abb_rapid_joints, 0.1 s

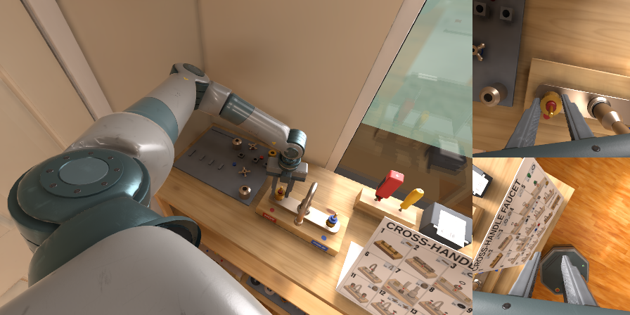R joints 103 58 -95 130 -82 90 -54, 463 -276 407, 0 0 -100, -82 -58 0, 40. L joints 73 47 -105 103 -109 66 -84, 542 282 101, 0 0 -100, 56 -83 0, 40. Torso joints 872. Base. Head 47 48. Camera 110 58 815, 45 49 -75, 73 -68 0
T_ROB_R: MoveAbsJ [102.8,58.0,-95.1,129.8,-81.5,89.9,-53.7], vmax, fine, tool0;
T_ROB_R: g_MoveTo 39.5;
T_ROB_L: MoveAbsJ [72.8,47.5,-105.2,103.3,-109.2,66.3,-84.4], vmax, fine, tool0;
T_ROB_L: g_MoveTo 40.1;
Set_torso [872.4];
Set_base [0.0,0.0,0.0];
Set_head [47.3,48.1];

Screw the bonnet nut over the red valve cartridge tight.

T_ROB_R: MoveAbsJ [102.8,58.0,-95.1,129.7,-81.5,89.9,-53.7], vmax, fine, tool0;
T_ROB_L: MoveAbsJ [72.7,47.7,-105.1,103.4,-109.3,66.1,-84.1], vmax, fine, tool0;
T_ROB_L: g_MoveTo 27.3;
Set_base [0.0,-0.1,0.0];
